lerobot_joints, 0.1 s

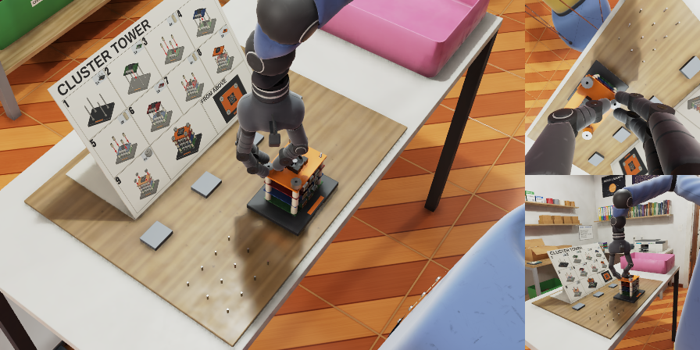R joints 121 21 -107 126 -69 21 138, 556 4 141, -1 -1 -100, 56 83 -1, 5, tips 0 -14 177, 15 13 179, -15 12 178. Torso joints 554. Camera -79 463 1088, 51 -35 -78, -57 -82 0
{"j1.pos": 121.5, "j2.pos": 21.0, "j3.pos": -107.5, "j4.pos": 126.3, "j5.pos": -68.7, "j6.pos": 20.8, "j7.pos": 138.5, "grip.pos": 3, "thumb_x.pos": 0.0, "thumb_y.pos": -14.2, "thumb_z.pos": 176.6, "index_x.pos": 15.2, "index_y.pos": 13.4, "index_z.pos": 178.7, "middle_x.pos": -15.2, "middle_y.pos": 12.3, "middle_z.pos": 177.8, "t1.pos": 554.4}

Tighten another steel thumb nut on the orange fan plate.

{"j1.pos": 122.1, "j2.pos": 21.1, "j3.pos": -107.5, "j4.pos": 126.1, "j5.pos": -68.5, "j6.pos": 21.4, "j7.pos": 134.1, "grip.pos": 0, "thumb_x.pos": 0.0, "thumb_y.pos": -10.4, "thumb_z.pos": 175.7, "index_x.pos": 15.2, "index_y.pos": 13.2, "index_z.pos": 179.2, "middle_x.pos": -15.2, "middle_y.pos": 9.9, "middle_z.pos": 176.8, "t1.pos": 554.7}
